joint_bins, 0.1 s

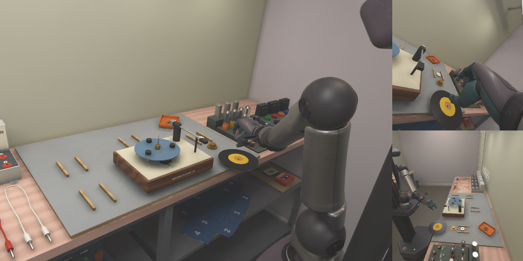R joints -66 16 -99 132 -30 -29 39, 497 -180 172, 54 -24 -80, 74 -31 59, 26, tips 15 19 124, 15 75 126, 6 43 74, -10 40 66, -21 39 60. Torso joints 592. Base. Camera -115 644 637, 65 -64 -41, -66 -74 11

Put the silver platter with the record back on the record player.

156 132 146 132 124 106 127 69 128 128 128 128 128 128 128 128 128 128 128 128 128 128 128 128 128 128 128
